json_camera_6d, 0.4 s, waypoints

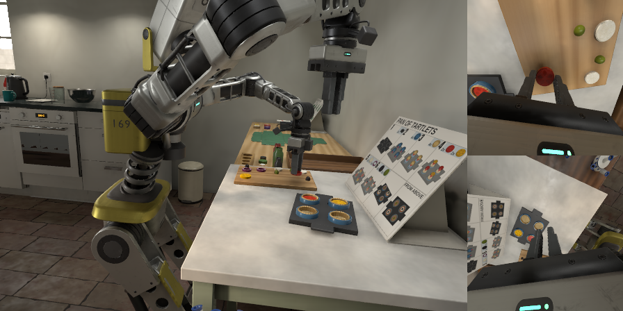R 205 -99 618, -5 97 25, -90 7 -44, 12. L 225 50 1062, -5 97 25, 51 -19 84, 36. Base. Camera 362, 5 -97 -25
{"right": {"position": [0.205, -0.099, 0.618], "rotation": [0.439, 0.243, -0.865, -0.897, 0.070, -0.436], "gripper": 0.012}, "left": {"position": [0.225, 0.050, 1.062], "rotation": [-0.858, -0.170, 0.484, 0.511, -0.191, 0.838], "gripper": 0.036}, "base": [0.000, 0.000, 0.000]}

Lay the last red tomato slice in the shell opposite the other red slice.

{"right": {"position": [0.205, -0.099, 0.618], "rotation": [0.439, 0.244, -0.865, -0.897, 0.070, -0.436], "gripper": 0.012}, "left": {"position": [0.256, 0.092, 0.908], "rotation": [-0.858, -0.166, 0.486, 0.511, -0.190, 0.838], "gripper": 0.035}, "base": [0.000, 0.000, 0.000]}
